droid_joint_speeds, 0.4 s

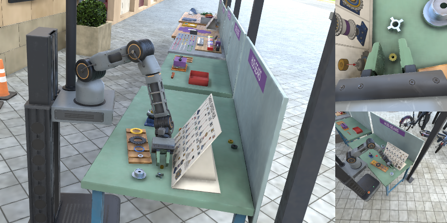R joints 35 55 104 -107 45 -25, 407 -403 881, -3 -81 -58, -100 3 0, 28. Torso joints 578. Base. Camera 227 -1645 1617, 13 92 -37, 99 -10 11

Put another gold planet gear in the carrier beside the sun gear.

[0.00, 0.03, -0.02, 0.00, 0.00, 0.01, 0.76, 0.000, 0.000, 0.000, 0.000]
